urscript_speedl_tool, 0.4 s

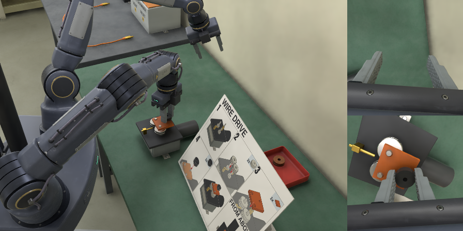R -26 903 1040, -1 100 0, 59 0 81, 28. L 130 767 1245, 33 93 15, 94 -34 9, 70. Base. Camera 1023, 0 65 76, 100 0 0

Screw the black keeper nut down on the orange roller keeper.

speedl(in_tool([-0.002, 0.001, 0.000, -0.01, -0.01, 0.34]), a=5) # right
rq_move(155) # right
speedl(in_tool([0.000, 0.000, 0.000, 0.00, 0.00, 0.00]), a=5) # left
rq_move(93) # left
set_base([0.000, 0.000, 0.000])
